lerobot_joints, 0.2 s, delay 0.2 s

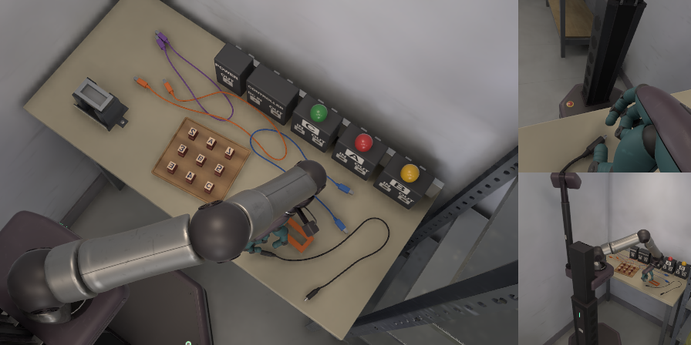R joints 43 70 23 73 149 -86 36, 390 -268 46, -25 -30 -92, -77 63 0, 14, tips 17 27 107, 17 68 108, 6 43 74, -10 40 66, -21 39 59. Torso joints 803. Camera 183 -386 1461, 24 16 -96, 58 -81 0
{"j1.pos": 42.8, "j2.pos": 70.2, "j3.pos": 22.5, "j4.pos": 73.0, "j5.pos": 149.1, "j6.pos": -85.7, "j7.pos": 36.2, "grip.pos": 14, "thumb_x.pos": 17.4, "thumb_y.pos": 26.5, "thumb_z.pos": 106.7, "index_x.pos": 17.2, "index_y.pos": 67.6, "index_z.pos": 107.7, "middle_x.pos": 6.3, "middle_y.pos": 43.2, "middle_z.pos": 74.0, "ring_x.pos": -10.2, "ring_y.pos": 40.3, "ring_z.pos": 65.9, "little_x.pos": -21.3, "little_y.pos": 38.6, "little_z.pos": 59.4, "t1.pos": 803.3}

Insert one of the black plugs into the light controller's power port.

{"j1.pos": 55.7, "j2.pos": 76.7, "j3.pos": 34.5, "j4.pos": 65.6, "j5.pos": 153.2, "j6.pos": -90.3, "j7.pos": 57.4, "grip.pos": 14, "thumb_x.pos": 17.0, "thumb_y.pos": 26.6, "thumb_z.pos": 106.7, "index_x.pos": 17.0, "index_y.pos": 67.6, "index_z.pos": 107.7, "middle_x.pos": 6.3, "middle_y.pos": 43.3, "middle_z.pos": 74.2, "ring_x.pos": -10.3, "ring_y.pos": 40.6, "ring_z.pos": 65.9, "little_x.pos": -20.9, "little_y.pos": 38.7, "little_z.pos": 59.4, "t1.pos": 803.2}
